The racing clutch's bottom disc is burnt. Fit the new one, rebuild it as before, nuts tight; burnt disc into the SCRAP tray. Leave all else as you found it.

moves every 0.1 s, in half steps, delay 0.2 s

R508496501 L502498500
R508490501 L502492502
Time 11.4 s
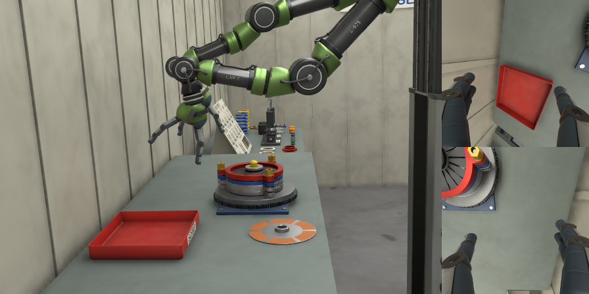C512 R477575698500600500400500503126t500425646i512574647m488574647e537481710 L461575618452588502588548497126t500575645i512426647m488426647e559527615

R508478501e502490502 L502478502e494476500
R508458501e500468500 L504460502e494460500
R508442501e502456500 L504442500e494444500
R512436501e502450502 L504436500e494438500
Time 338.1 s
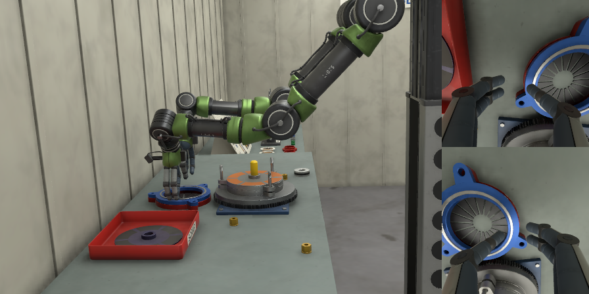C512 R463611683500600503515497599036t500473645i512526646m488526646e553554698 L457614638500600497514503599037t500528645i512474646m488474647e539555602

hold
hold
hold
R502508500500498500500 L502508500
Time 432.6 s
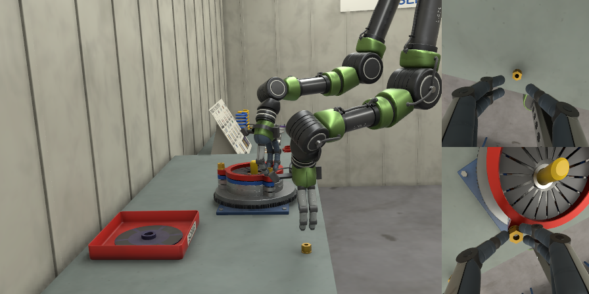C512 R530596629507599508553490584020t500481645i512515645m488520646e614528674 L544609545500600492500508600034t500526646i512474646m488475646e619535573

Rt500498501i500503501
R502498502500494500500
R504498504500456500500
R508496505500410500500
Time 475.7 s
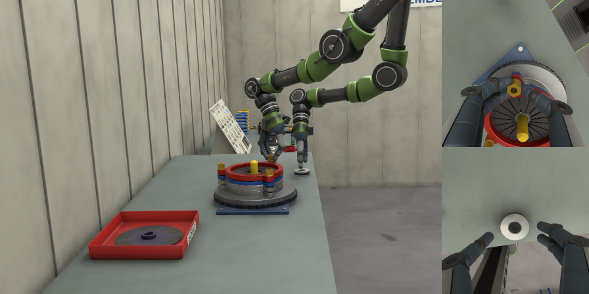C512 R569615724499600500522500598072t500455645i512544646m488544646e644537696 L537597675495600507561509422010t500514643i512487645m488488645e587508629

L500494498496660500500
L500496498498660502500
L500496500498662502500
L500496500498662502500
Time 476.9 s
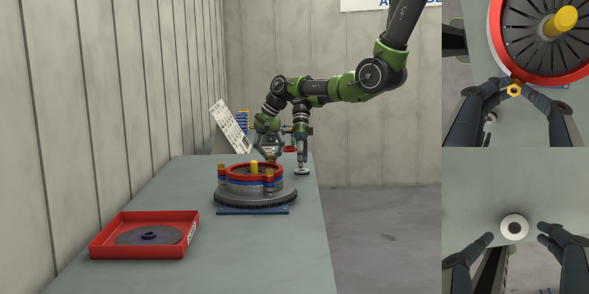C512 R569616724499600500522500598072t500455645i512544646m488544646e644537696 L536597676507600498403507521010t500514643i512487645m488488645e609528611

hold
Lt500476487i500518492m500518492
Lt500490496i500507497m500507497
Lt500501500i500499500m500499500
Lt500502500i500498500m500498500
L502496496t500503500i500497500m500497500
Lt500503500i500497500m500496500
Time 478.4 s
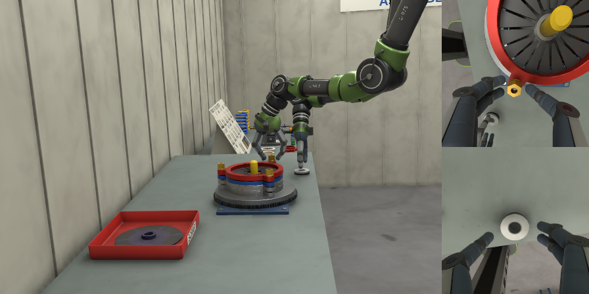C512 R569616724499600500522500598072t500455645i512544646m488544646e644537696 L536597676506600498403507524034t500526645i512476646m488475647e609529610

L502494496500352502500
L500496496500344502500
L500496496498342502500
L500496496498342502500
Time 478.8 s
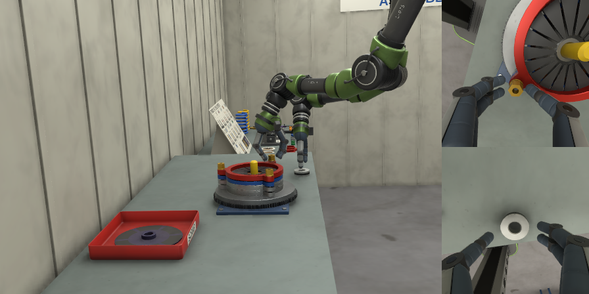C512 R569615724499600500522500598072t500455645i512544646m488544646e644537696 L537597675508600503406508467034t500526645i512475646m488475647e606526616

L502496496498342502500
L504496494498342500500
L504496494498342500500
L504496496498342498500
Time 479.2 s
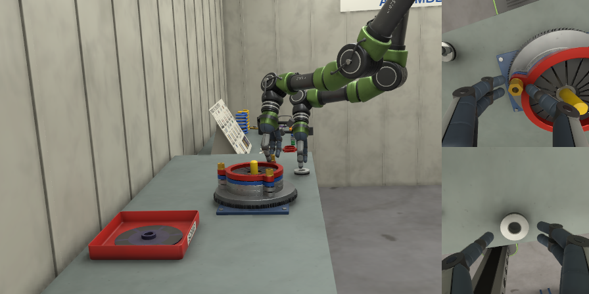C512 R569616724499600500522500598072t500455645i512544646m488544646e644537696 L537597676502600508465508407033t500526645i512475646m488475647e598517625

L504496496498342498500
L504496496498342498500
L506496496500342498500
L506496496500342498500
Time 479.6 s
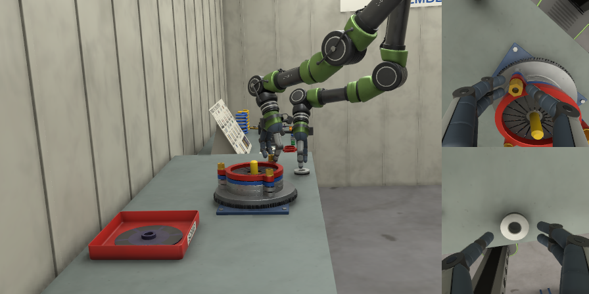C512 R569616724499600500522500598072t500455645i512544646m488544646e644537696 L537597676496600507549508413033t500526645i512475646m488475647e588508630

L506496496500342498500
L504496498502342498500
L504498500502342498500
L504498500502342498500
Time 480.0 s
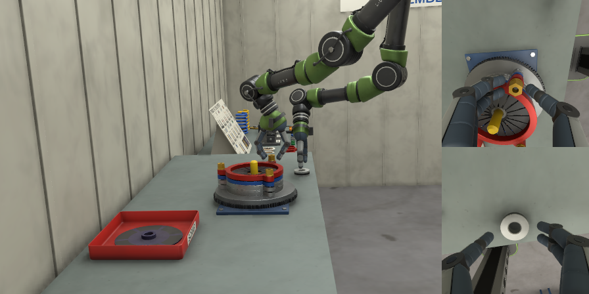C512 R569616724499600500522500598072t500455645i512544646m488544646e644537696 L537597676492600501598508481033t500526645i512475646m488475647e586510625

L504496500502340498500
L504496500502340500500
L504498498502342500500
L502500498504342502500
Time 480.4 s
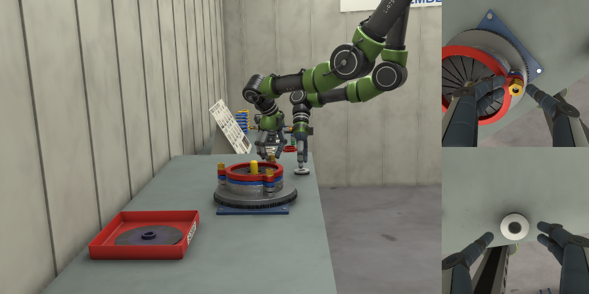C512 R569616724499600500522500598072t500455645i512544646m488544646e644537696 L537597676494600494577509563033t500526645i512475646m488475647e593520616

L502502500504348502500
L502502502504386502500
L502500502504434502500
hold
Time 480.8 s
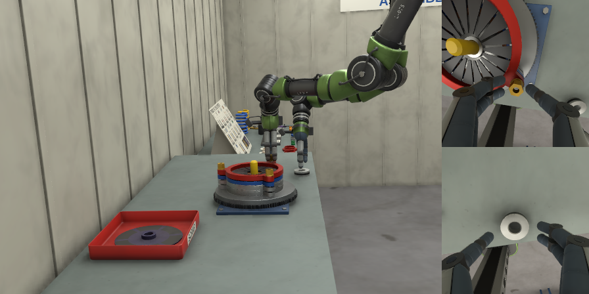C512 R569615724499600500522500598072t500455645i512544646m488544646e644537696 L537597676500600491502509600033t500526645i512475646m488475647e603527609

hold
hold
hold
L502498498t500497500i500503500m500503500
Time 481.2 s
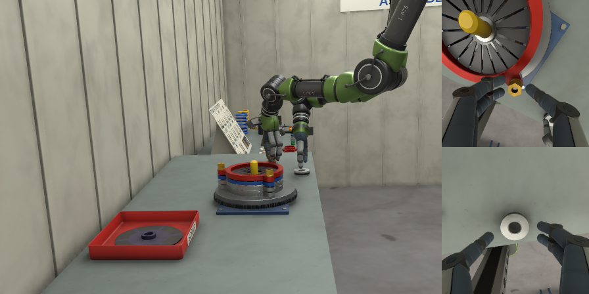C512 R569616724499600500522500598072t500455645i512544646m488544646e644537696 L537597676502600493473507596033t500526645i512475646m488475647e606529607

Lt500489500i500511500m500512500
Lt500489500i500512500m500512500
Li500508500m500508500
Lt500493497i500505498m500506498
Lt500481490i500513494m500514493
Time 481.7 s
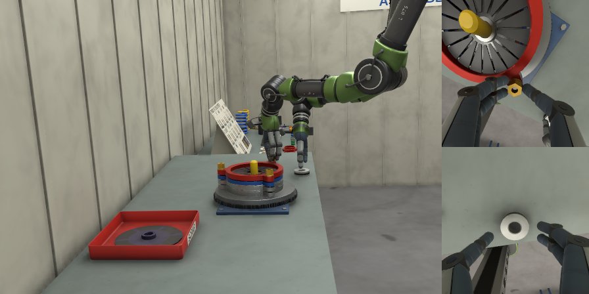C512 R569615724499600500522500598072t500455645i512544646m488544646e644537696 L537597676501600493473507596018t500518645i512483647m488483647e606529607

Lt500470482i500522489m500524488
Lt500469481i500523488m500525487
L502496496500504500500t500469481i500524488
L504496496500540500500t500470482m500525487
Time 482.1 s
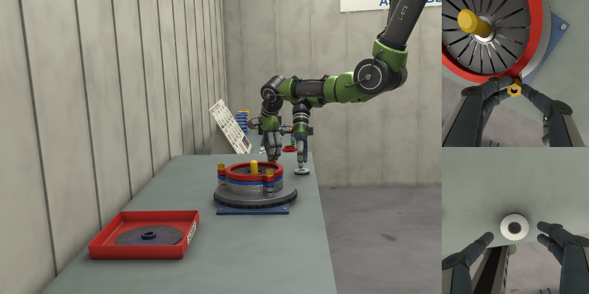C512 R569616724500600500522500598072t500455645i512544646m488544646e644537696 L537597676502600493473507596011t500515644i512487645m488486646e606529608

L504496496500586500500
L504496496500624500500i500523489
L504496496500644500500
L504496496502650498500
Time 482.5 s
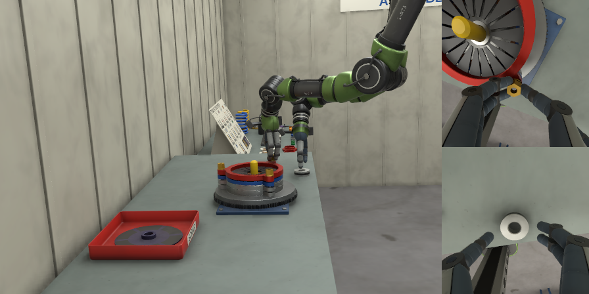C512 R569616724499600500522500598072t500455645i512544646m488544646e644537696 L537597676500600492490508599010t500514644i512487645m488487645e604528608

L504496494502654498500
L504496494502654496500
L502496494502654496500
L502496494500654496500
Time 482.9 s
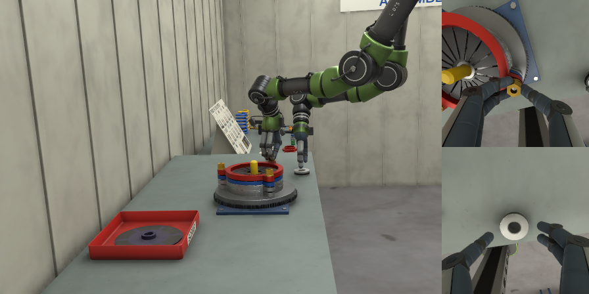C512 R569615724499600500522500598072t500455645i512544646m488544646e644537696 L537597676494600493564509577010t500514643i512487645m488487645e596522614

L502496494500652498500
L500496494500652498500
L500496494498652498500
L500496494498654498500
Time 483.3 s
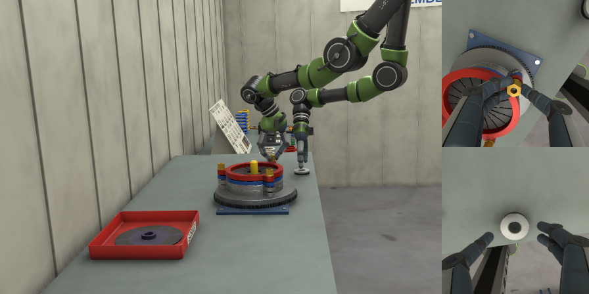C512 R569615724499600500522500598072t500455645i512544646m488544646e644537696 L537598676492600500600508504010t500514644i512488645m488487645e587513623

L498496494498654498500
L498496496498654498500
L498496496496654498500
L498496498496654500500
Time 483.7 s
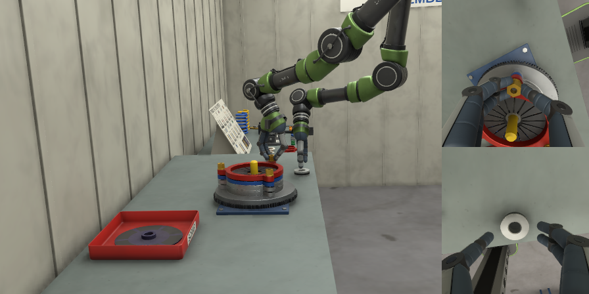C512 R569615724499600500522500598072t500455645i512544646m488544646e644537696 L537598675494600506570508429010t500514643i512488645m488487645e586507630

L498496498498654500500
L498496498498654502500
L498496498498650502500
L500494498496612502500
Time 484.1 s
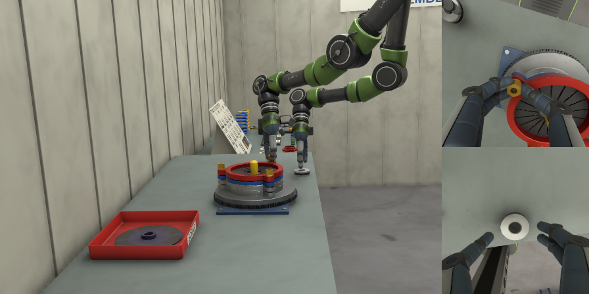C512 R569615723499600500522500598072t500455645i512544646m488544646e644537696 L537598675501600508494508401010t500514643i512488645m488487645e593513628

L500494498496566502500
L502494498498530502500
hold
L502496498
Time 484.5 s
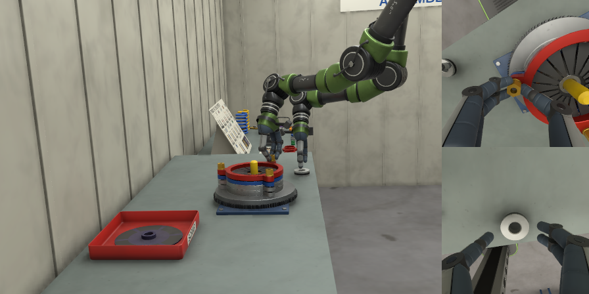C512 R569616724500600500522500598072t500455645i512544646m488544646e644537696 L536598675505600505434507425010t500514643i512487645m488487645e601521622

hold
hold
hold
hold
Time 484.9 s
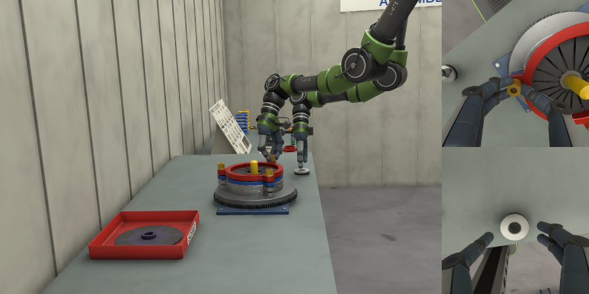C512 R569615724499600500522500598072t500455645i512544646m488544646e644537696 L536598675505600505430507428010t500514643i512487645m488487645e602521621

L502494498
hold
L504494498
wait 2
Lt500475487i500519491m500520491
Lt500490496i500508497m500508497
Lt500501500i500499500m500499500
Lt500502500i500498500m500498500
Lt500502500i500497500m500497500
Lt500503500i500496500m500497500
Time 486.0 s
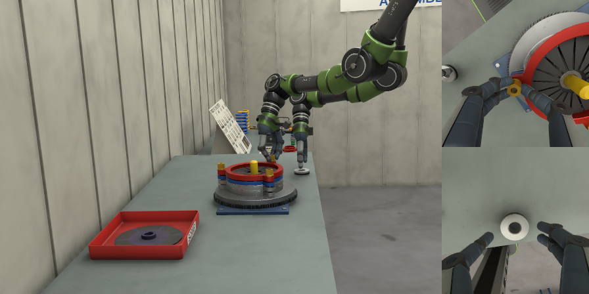C512 R569616724499600500522500598072t500455645i512544646m488544646e644537696 L536597675505600505431507428013t500516644i512487646m488486646e602521621

Lt500508500i500491500m500492500
Lt500509501i500490501m500491500
Lt500506501i500493501m500494500
Lt500502501
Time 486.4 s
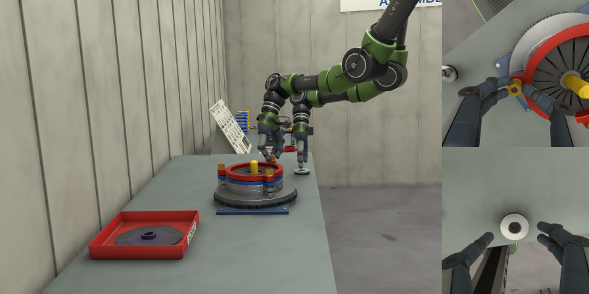C512 R569615724499600500522500598072t500455645i512544646m488544646e644537696 L537597675505600505430507428022t500520644i512482646m488481646e602521621

L502498498500494500500
L502496498500460500500
L504494498500418500500
L504494496500384500500
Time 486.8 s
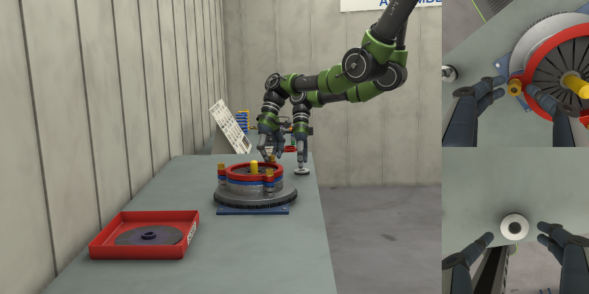C512 R569616724499600500522500598072t500455645i512544646m488544646e644537696 L537597675505600505431507428034t500526645i512475647m488475646e602521622

L504494496500368500500
L504496496500362500500
L504496496498360500500
L504496494498358500500
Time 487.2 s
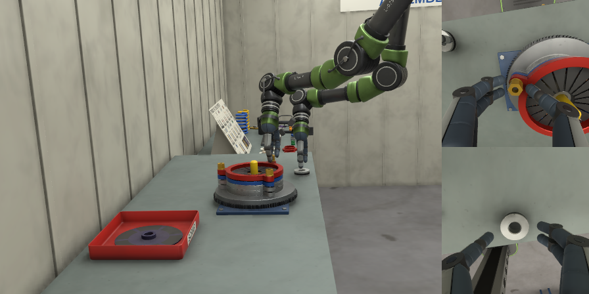C512 R569616724499600500522500598072t500455645i512544646m488544646e644537696 L537597676502600508476508403034t500526645i512475647m488475646e596516627

L504496494498358500500
L504496496500358498500
L506496496500358498500
L504496498500358498500
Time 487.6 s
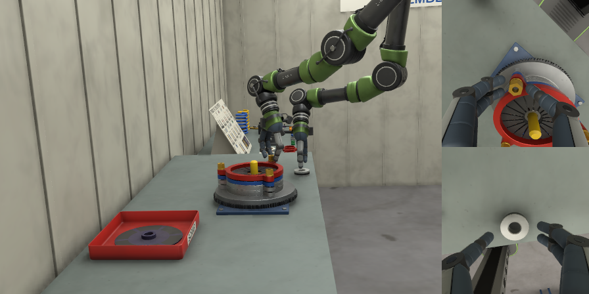C512 R569616724499600500522500598072t500455645i512544646m488544646e644537696 L537597676495600506551508414034t500526645i512475647m488475646e588508630

L504498498500358498500
L504496500502358498500
L504498498502356500500
L506498498502356500500
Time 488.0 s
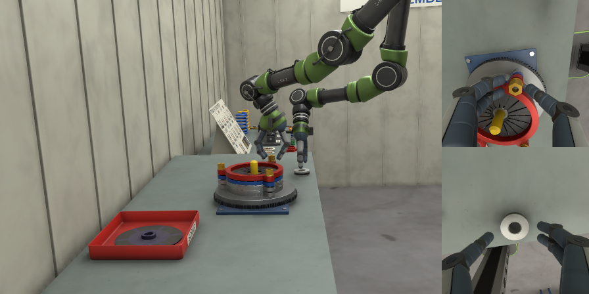C512 R569616724499600500522500598072t500455645i512544646m488544646e644537696 L537596676492600501597508475034t500526645i512475647m488475646e586509626

L506502498502362498500
L506502498502398498500
L506500498502440498500
hold
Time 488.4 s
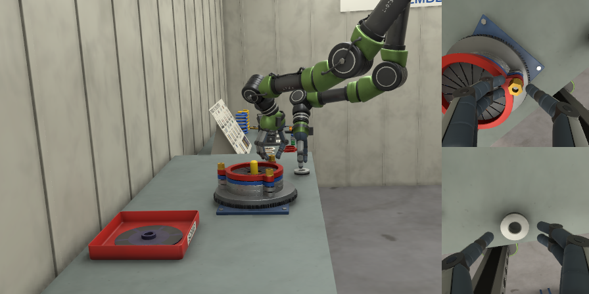C512 R569615724499600500522500598072t500455645i512544646m488544646e644537696 L537597676493600496586508551034t500526645i512475647m488475646e592518617

hold
hold
hold
L500498498
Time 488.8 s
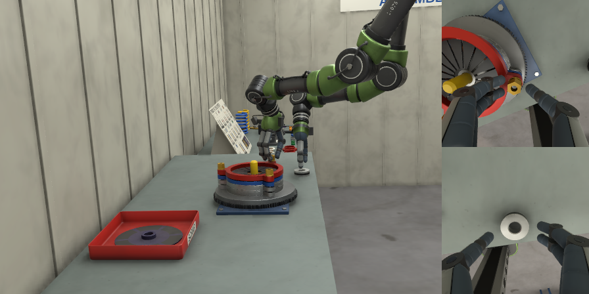C512 R569616724499600500522500598072t500455645i512544646m488544646e644537696 L537597676495600495570507571034t500526645i512475647m488475646e595521614

L498500498
hold
hold
hold
hold
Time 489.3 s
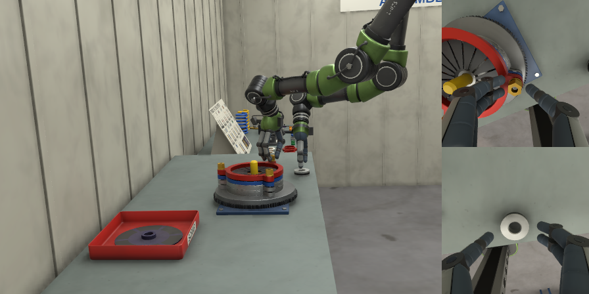C512 R569615724499600500522500598072t500455645i512544646m488544646e644537696 L537597676495600495570507572034t500526645i512475647m488475646e594521614

hold
hold
hold
L502500498
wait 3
Lt500496500i500504500m500503500
Lt500495500i500505500m500504500
Lt500495500i500505500
Lt500495500i500505500m500504500
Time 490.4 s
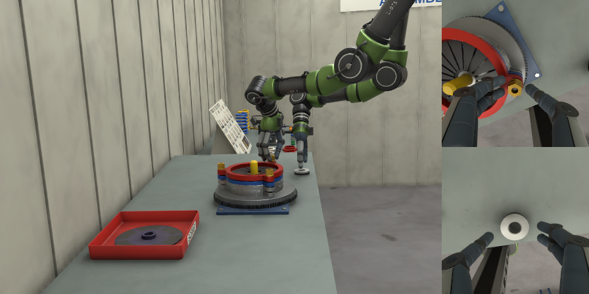C512 R569616724499600500522500598072t500455645i512544646m488544646e644537696 L537597676495600495570507571031t500524645i512477647m488476646e594521615

Lt500495500i500505500m500504500
Lt500495500i500505500m500504500
Lt500495500i500505500m500504500
Lt500501500i500505500m500504501
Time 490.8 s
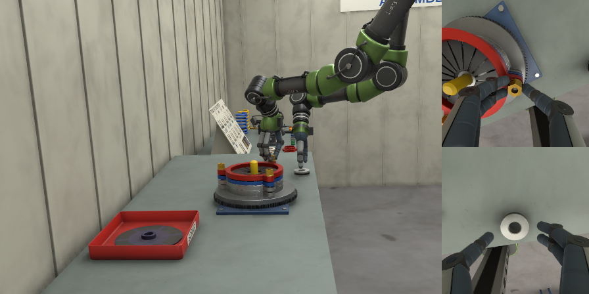C512 R569616724499600500522500598072t500455645i512544646m488544646e644537696 L537597676495600495570507571020t500518646i512483647m488481646e594521615

Lt500501500i500502500m500504501
Lt500492497i500505498m500504499
Lt500477490i500514494m500513494
Lt500467481i500523488m500522488
Lt500465478i500526487m500525487
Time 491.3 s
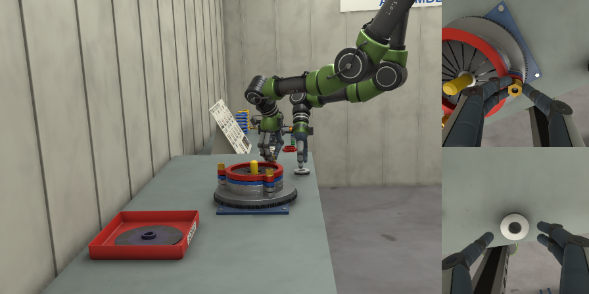C512 R569616724499600500522500598072t500455645i512544646m488544646e644537696 L537597676495600495570507571016t500518646i512486647m488485647e594521615

Lt500467479
Lt500468480
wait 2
L502496494500548500500
L501496492500596500500
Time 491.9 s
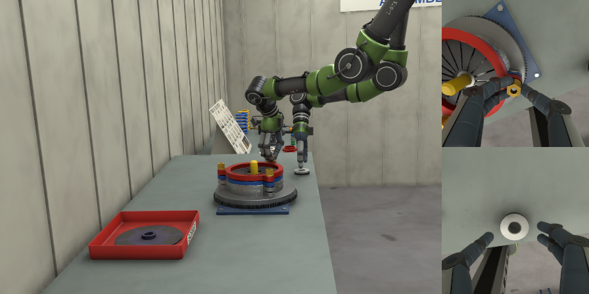C512 R569616724499600500522500598072t500455645i512544646m488544646e644537696 L537598676495600495570507571010t500514644i512488646m488486646e594521615

L499496492500634500500
L499496492500648500500
L497496492500654498500
L497496492500656498500
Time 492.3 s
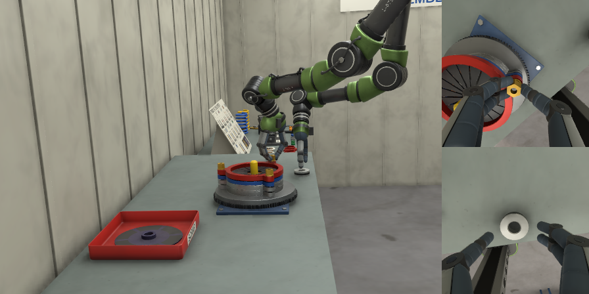C512 R569615724499600500522500598072t500455645i512544646m488544646e644537696 L537598676492600497595508530010t500514644i512488646m488487646e590517619

L497496492498658498500
L496496494498658498500
L496496494496658498500
L496496496496658500500
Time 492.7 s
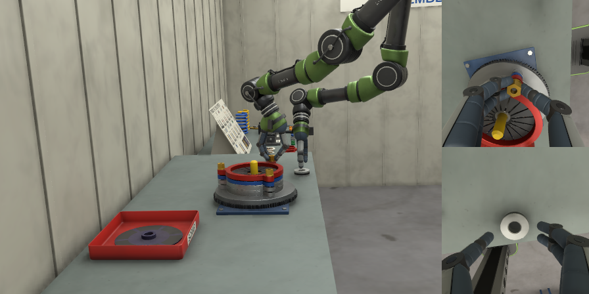C512 R569615724499600500522500598072t500455645i512544646m488544646e644537696 L537598676493600505585508449010t500514644i512488646m488487645e585508627

L494496496498658500500
L494496498498658500500
L494496498498658502500
L496496500498658502500
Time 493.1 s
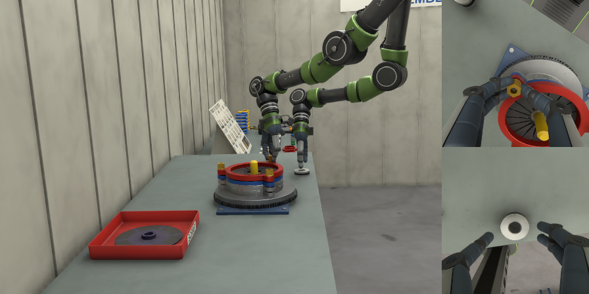C512 R569615723499600500522500598072t500455645i512544646m488544646e644537696 L537598675499600508517508402010t500514644i512488646m488487645e589509630

L496496500498660504500
L496496502498656504500
L498496502498638504500
L498496502498616504500
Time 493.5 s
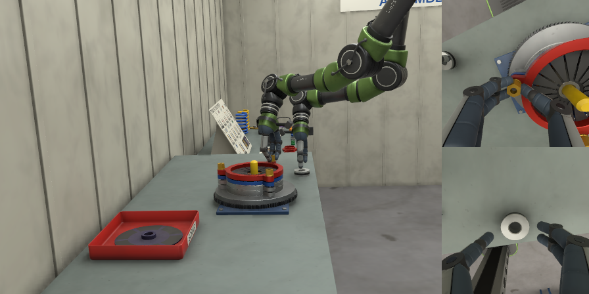C512 R569615723499600500522500598072t500455645i512544646m488544646e644537696 L536598675506600506436509423010t500514644i512488646m488487646e599519624

L500496502498596504500
L500496502500582504500t500468482i500526487m500525487
L500496500500570502500
L500496500502562502500
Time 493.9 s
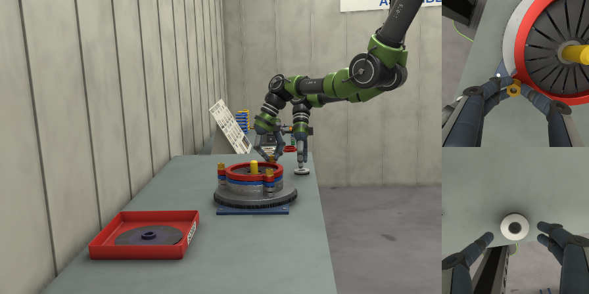C512 R569615724499600500522500598072t500455645i512544646m488544646e644537696 L536598676508600501403508477010t500514644i512488646m488487646e605525616

L502496500500552502500
L502496500500542502500
L502496500500528502500
hold
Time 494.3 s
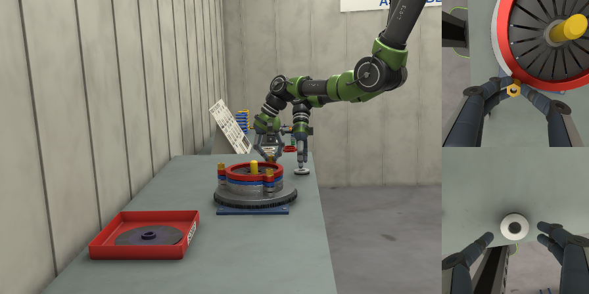C512 R569616724499600500522500598072t500455645i512544646m488544646e644537696 L536598676507600499401507510010t500514644i512487646m488487646e608528612

hold
Lt500469482i500528485
hold
hold
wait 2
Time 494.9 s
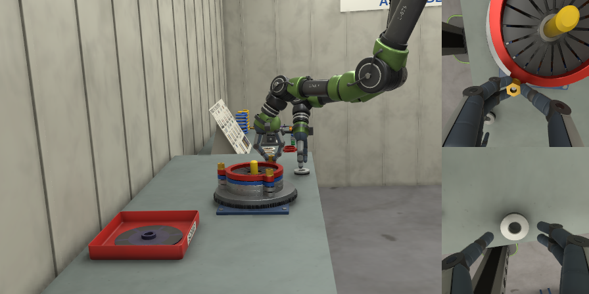C512 R569616724499600500522500598072t500455645i512544646m488544646e644537696 L536598676507600499402507517010t500514644i512487646m488487646e609528611

L502496496
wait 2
R502514496 Lt500483493i500515494m500513495
R502528494 Lt500501500i500501500m500501500
R502536494 Lt500501500i500499500m500499500
R502532496 L502492498t500502500i500498500m500498500
R502526496 L502472498t500503499i500497499m500497499
R500522498 L502450494t500508500i500491500m500493500
